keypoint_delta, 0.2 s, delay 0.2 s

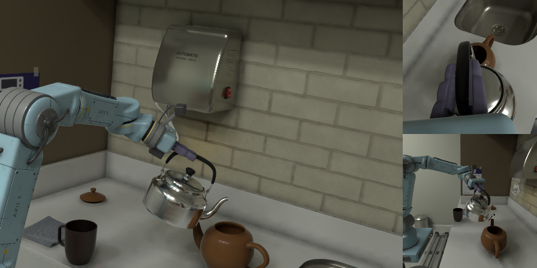R 10 342 1229, 89 44 5, 5 1 -100, 15. Base. Camera 1524, 2 23 97, 99 -10 0

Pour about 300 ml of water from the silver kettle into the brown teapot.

R525481500484531483483531513 B500500500
